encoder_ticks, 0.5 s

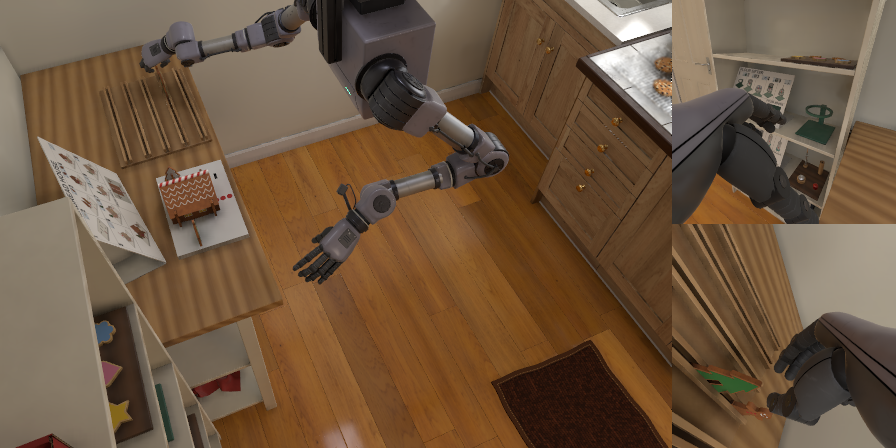R joints 6 43 70 14 -38 -11, 484 -705 147, 1 -59 -81, 100 2 0, 23, tips 15 28 124, 22 66 125, 5 66 125, -11 40 66, -27 38 59. L joints -52 8 138 -35 -28 90, 297 301 244, 63 -29 -72, -63 -74 -25, 96, tips 15 12 123, 26 -105 124, 5 -106 125, -16 -106 122, -40 -102 103. Torso joints 713. Base. Camera 519 1028 1425, -22 -54 -81, -92 39 -1
2122,2539,2843,2206,1613,1921,23,15,28,124,22,66,125,5,66,125,-11,40,66,-27,38,59,1457,2138,3617,1647,1730,3077,96,15,12,123,26,-105,124,5,-106,125,-16,-106,122,-40,-102,103,713,0,0,2048

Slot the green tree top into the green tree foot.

2140,2511,2788,2190,1654,1903,21,16,30,124,22,65,125,5,65,125,-11,40,66,-27,38,59,1457,2137,3618,1648,1730,3075,96,15,12,123,26,-105,124,5,-106,125,-16,-106,122,-40,-102,103,713,0,0,2048
